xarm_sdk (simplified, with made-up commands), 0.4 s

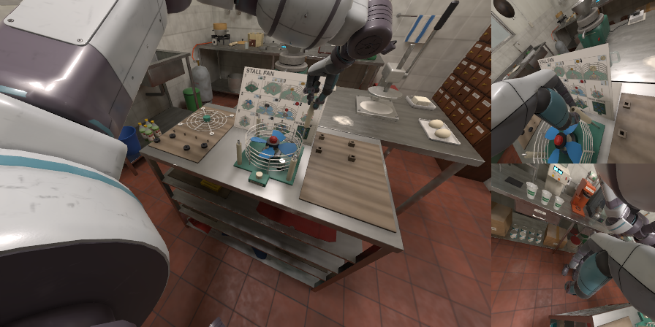R 619 -440 285, 0 0 -100, -100 9 0, 36, tips 21 30 153, 30 86 155, 6 86 155. L 812 297 232, 0 3 -100, -41 -91 -3, 3, tips 22 -42 153, 24 -75 155, 9 -56 78. Base. Head 45 45. Camera 214 57 496, 50 50 -70, 71 -71 0
right.set_servo_cartesian([619.3, -439.6, 284.6, -179.9, 0.2, -95.0])
right.set_gripper_position(254)
right.move_thumb(21.4, 29.9, 152.9)
right.move_index(29.9, 85.7, 154.9)
right.move_middle(5.7, 85.8, 154.7)
left.set_servo_cartesian([811.5, 296.8, 231.6, -178.4, 0.4, -24.3])
left.set_gripper_position(24)
left.move_thumb(21.7, -41.7, 153.0)
left.move_index(23.8, -74.8, 154.7)
left.move_middle(8.9, -56.1, 78.3)
base.move(0.0, 0.0, 0.0)
head.move(44.9, 44.7)

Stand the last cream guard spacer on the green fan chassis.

right.set_servo_cartesian([619.7, -439.2, 284.4, -179.9, 0.2, -95.0])
right.move_thumb(20.7, 30.2, 153.0)
right.move_index(30.0, 85.8, 155.0)
right.move_middle(5.6, 85.6, 154.7)
left.set_servo_cartesian([812.1, 296.7, 160.9, -178.5, 0.5, -24.3])
left.set_gripper_position(0)
left.move_thumb(25.0, -58.5, 148.0)
left.move_index(26.6, -59.4, 149.3)
left.move_middle(8.9, -56.1, 78.2)
base.move(-0.1, 0.1, 0.0)
head.move(44.8, 44.7)
